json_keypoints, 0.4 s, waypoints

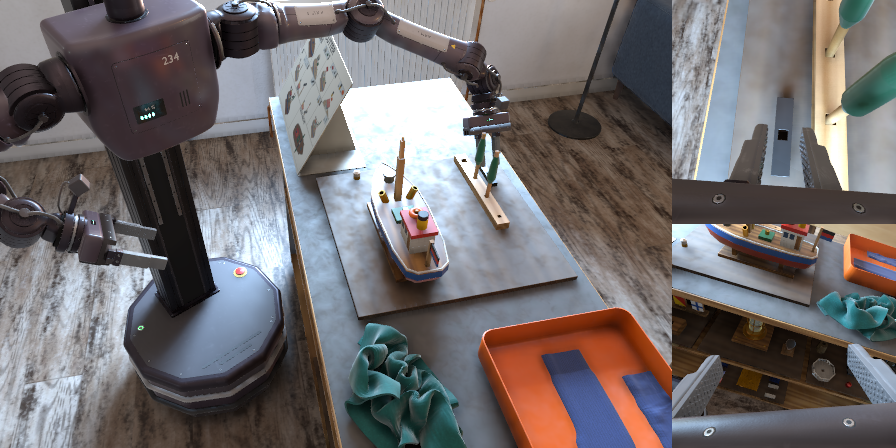R 407 -176 243, 34 79 -52, 94 -21 28, 110. L 486 687 57, 51 -26 -82, -46 -89 0, 28. Base. Camera 1136 -343 945, -56 45 -69, 63 78 -1
{"right": {"points": [366.6, -270.8, 305.2, 346.1, -162.5, 224.8, 467.7, -190.3, 261.3]}, "left": {"points": [425.1, 718.3, 155.4, 475.0, 665.4, 57.0, 497.3, 707.9, 57.2]}, "base": [0.0, 0.0, 0.000]}

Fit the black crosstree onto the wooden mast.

{"right": {"points": [366.2, -271.0, 304.8, 345.8, -162.6, 224.5, 467.4, -190.5, 261.1]}, "left": {"points": [429.9, 715.4, 138.2, 479.8, 662.5, 39.8, 502.1, 705.1, 39.9]}}
